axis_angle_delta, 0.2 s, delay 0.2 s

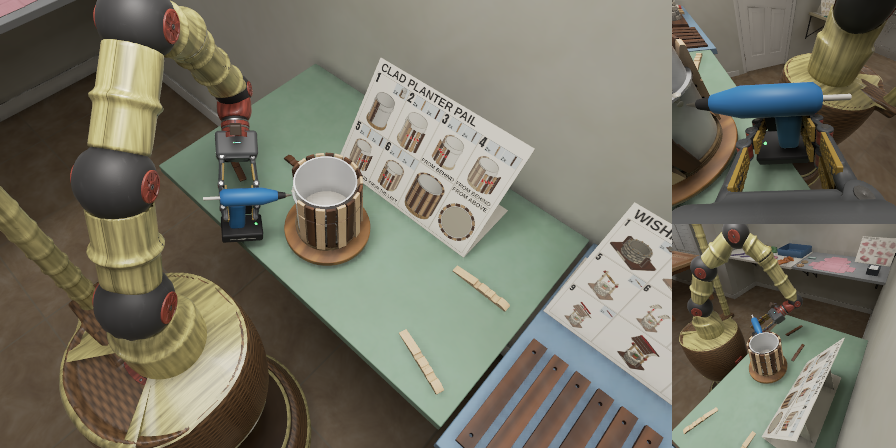R 320 108 124, -58 -66 -48, -80 58 17, 49. Base. Camera 23 -472 1001, 40 38 -83, 69 -72 0

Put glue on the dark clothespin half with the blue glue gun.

position: 0.0 0.0 -0.1; rotation: 0.71 -0.71 -0.01 0.4; gripper: 5.3
base: 0.0 0.0 0.0
